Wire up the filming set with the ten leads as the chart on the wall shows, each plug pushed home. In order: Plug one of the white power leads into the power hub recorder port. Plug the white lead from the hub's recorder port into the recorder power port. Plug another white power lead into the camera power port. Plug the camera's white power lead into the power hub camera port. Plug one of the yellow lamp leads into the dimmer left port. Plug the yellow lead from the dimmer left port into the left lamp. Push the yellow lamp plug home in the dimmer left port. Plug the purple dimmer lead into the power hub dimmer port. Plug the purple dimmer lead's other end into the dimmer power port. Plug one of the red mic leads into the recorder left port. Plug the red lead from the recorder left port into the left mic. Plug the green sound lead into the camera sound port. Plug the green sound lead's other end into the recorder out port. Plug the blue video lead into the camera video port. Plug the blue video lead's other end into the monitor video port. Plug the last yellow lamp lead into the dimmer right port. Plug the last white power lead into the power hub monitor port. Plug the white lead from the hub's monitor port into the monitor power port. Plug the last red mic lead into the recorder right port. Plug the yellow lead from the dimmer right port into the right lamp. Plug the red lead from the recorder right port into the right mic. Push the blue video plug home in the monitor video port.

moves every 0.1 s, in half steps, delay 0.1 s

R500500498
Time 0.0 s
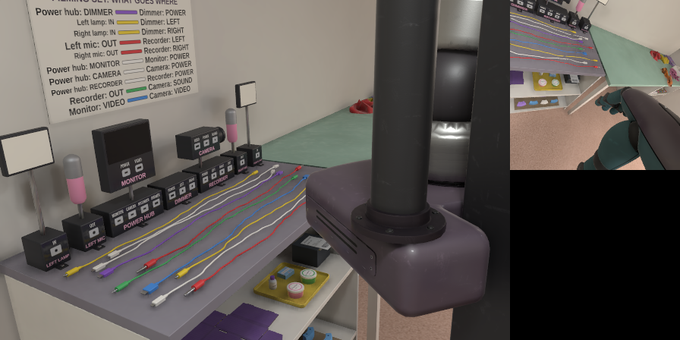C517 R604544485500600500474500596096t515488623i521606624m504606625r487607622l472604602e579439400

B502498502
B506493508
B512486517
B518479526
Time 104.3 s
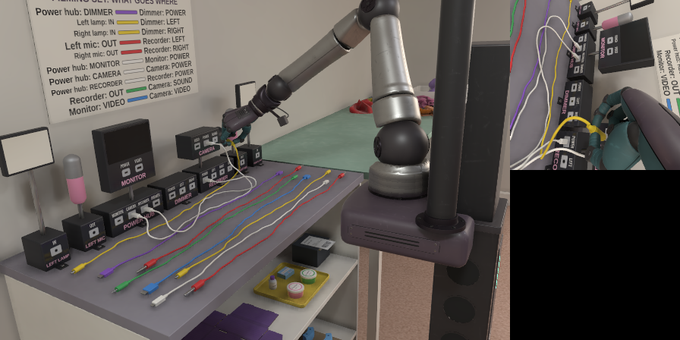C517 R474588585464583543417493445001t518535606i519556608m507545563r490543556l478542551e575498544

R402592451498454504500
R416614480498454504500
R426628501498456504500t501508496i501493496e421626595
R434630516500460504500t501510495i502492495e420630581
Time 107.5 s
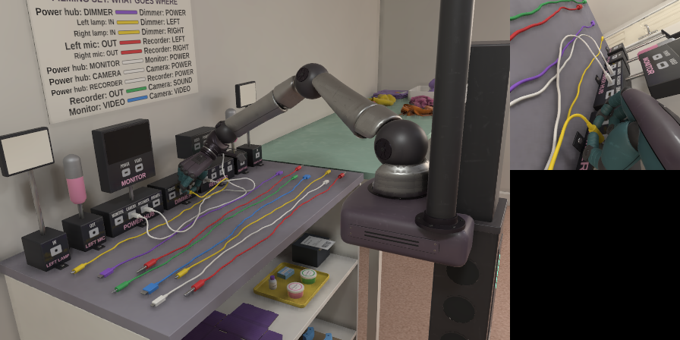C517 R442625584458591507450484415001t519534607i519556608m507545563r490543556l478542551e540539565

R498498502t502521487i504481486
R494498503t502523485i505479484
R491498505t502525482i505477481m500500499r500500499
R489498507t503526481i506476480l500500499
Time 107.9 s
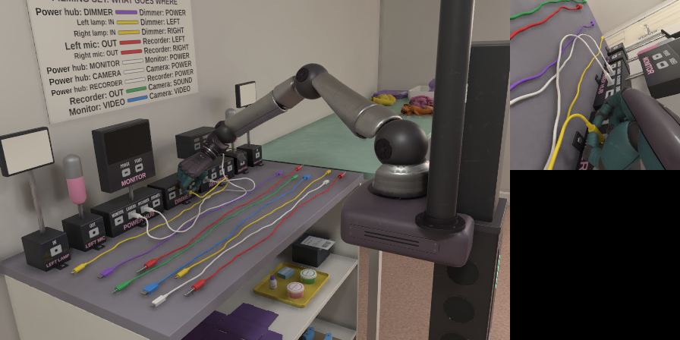C517 R441625584458591507450484415001t519535607i519556608m507545564r490543557l478542552e540539565

R487496509
R487496511t502526481i506476481
R487496513
R484498517
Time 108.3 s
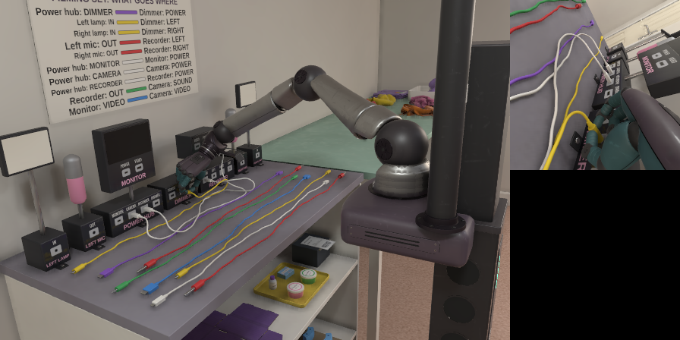C517 R440624584458591507451484415000t522536607i519556608m507545563r490543556l478542551e539541565

R484498517
R484500517
hold
hold
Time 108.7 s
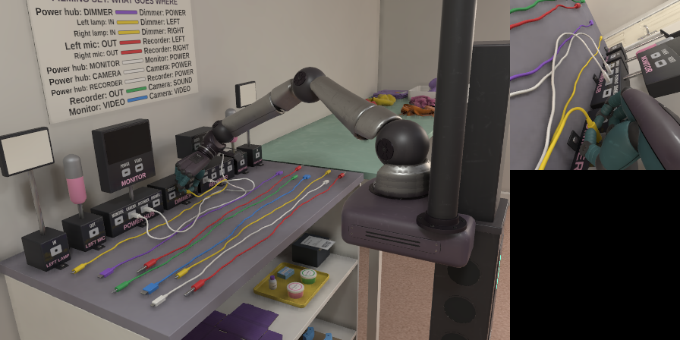C517 R439624584458590506451483414000t525537606i519556608m507545563r490543556l478542551e538542565

hold
R497498506t498518488i504481487
R502498500t498507496i501492496
R504498496t500499500i500501500
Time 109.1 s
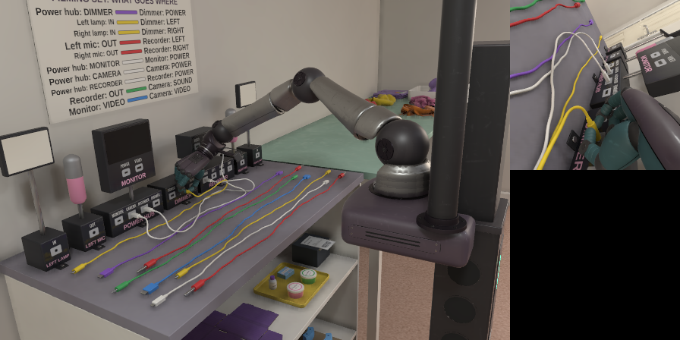C517 R439624584458590507451484415000t526537606i518556608m507545563r490543556l478542551e538541565

R509500495t500497500i500503500
R513502493t500495500i500505500
R519504492t496494501i499506500m500499505r500499502l501498504
R527506489t494494501i499504500m500498507r500498508l500499503
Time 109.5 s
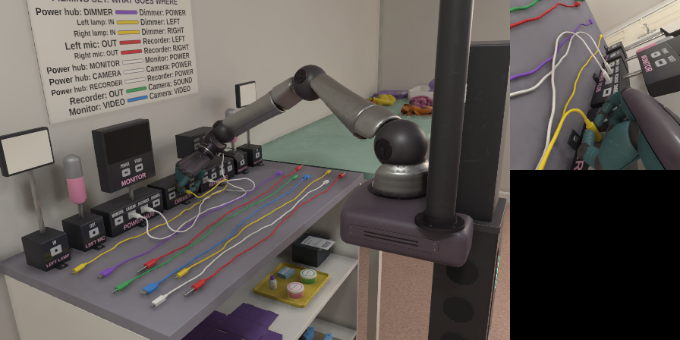C517 R440624584458590507450484415006t525532606i518561608m507544564r490542556l478541552e539539565

R529506489t493499501m500499509r500498506l501498506
R525502490t496501500l500500503
Rm500501504r500500502l500500503
Rr500500502l500500502
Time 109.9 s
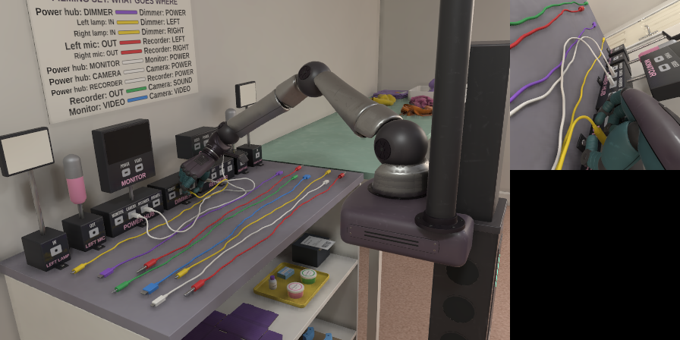C517 R444625583458590507450484415008t518531607i518563608m507543573r490540563l478540557e542537566

Rt499501500r500500502
Rr500500502
Rr500500502l501500501
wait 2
R498500496l500499501
R497500492t500504500i501495500
hold
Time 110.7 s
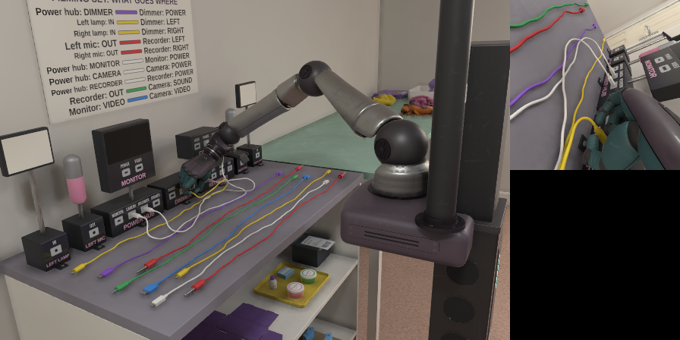C517 R444625582458591507450484415007t518531607i518563608m507544574r490540566l479539559e542537566

Rt500504500i501495500
Ri500495500
Ri500495500
Rt500502500i501495500
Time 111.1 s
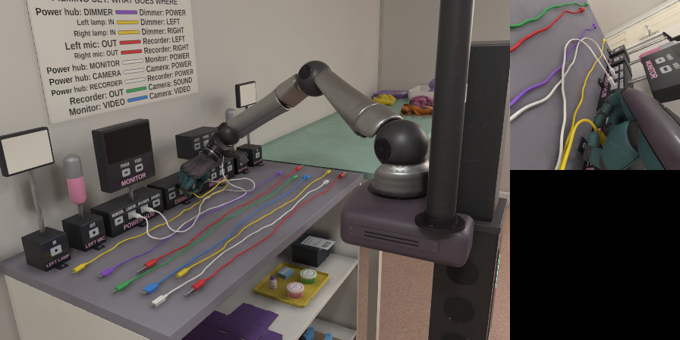C517 R444625582458591507450484415000t518536607i518556608m507544574r490540566l479539560e542537566

Rt500500498i500497498
Rt501507495i502492495m500500498r500500497l501501498
Rt501512493i502488492m500500497
Rm500500497r500500497l501500497
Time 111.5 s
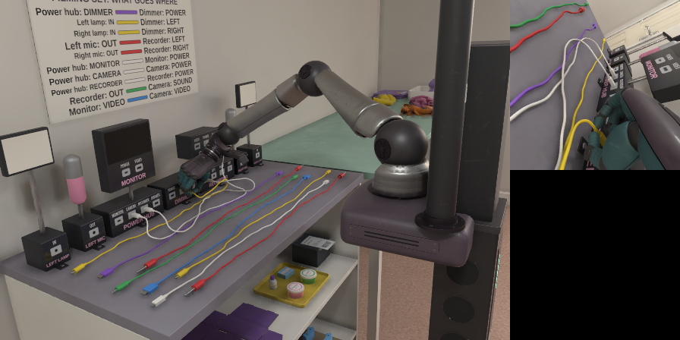C517 R443625582458591507450484415000t518536606i520553607m507544573r490540565l479539559e542537566

Rt501512494i501489494m500500497r500500497l500500497
Ri501489493m500500497r500500497
Rt501513493i501488493m500500497r500500497l500500498
R500498500m500500497r500500497l501501498
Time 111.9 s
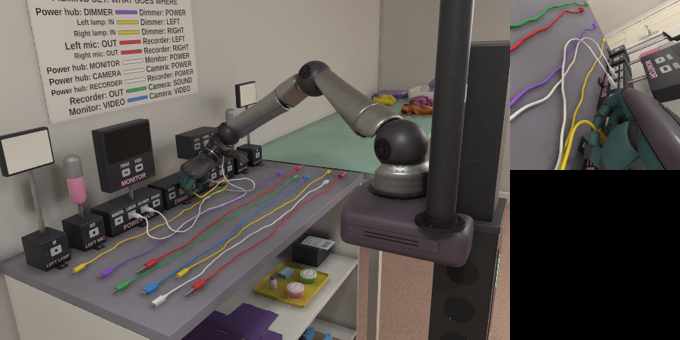C517 R444625582458591507450484415000t518537606i520552607m507544569r490540561l479540555e542537566

R500498502t501514492i502488492m500500497l501501498
R499498508i502487492m500500497r500501497l500501498
R497496512m500500497l500500498
R493496513t502516491i503486491m500501498l500501498
